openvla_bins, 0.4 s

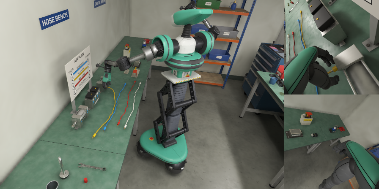R 387 -728 1891, -6 83 56, -47 -52 72, 96, tips 15 -12 123, 21 106 124, 4 106 125, -13 107 122, -28 104 102. L -343 -82 1748, -2 70 72, 13 -71 69, 33, tips 15 -22 124, 23 -70 125, 6 -71 125, -10 -40 66, -21 -39 59. Base. Camera 992, 6 -83 -56

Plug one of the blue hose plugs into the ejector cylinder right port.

128 128 128 128 128 128 255 128 128 128 128 128 128 128 128 128 128 128 128 128 128 128 150 109 110 127 136 135 84 128 128 128 128 128 128 128 128 128 128 128 128 128 128 128 128 128 128
